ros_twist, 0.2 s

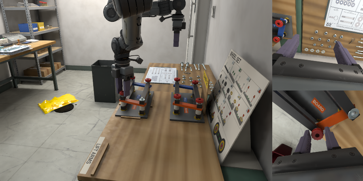R 74 -140 896, 0 0 -100, 80 -60 0, 39. L 292 262 1049, 0 0 -100, 0 100 0, 94. Base. Camera 298 -998 1267, -17 91 -38, 98 19 -1

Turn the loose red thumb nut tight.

right_twist: {linear: {x: -0.001, y: -0.003, z: 0.000}, angular: {x: 0.01, y: -0.02, z: 0.49}}
right_gripper: {position: 0.021}
left_twist: {linear: {x: 0.000, y: 0.000, z: 0.000}, angular: {x: 0.00, y: 0.00, z: 0.00}}
left_gripper: {position: 0.094}
cmd_vel: {linear: {x: 0.000, y: 0.000}, angular: {z: 0.00}}
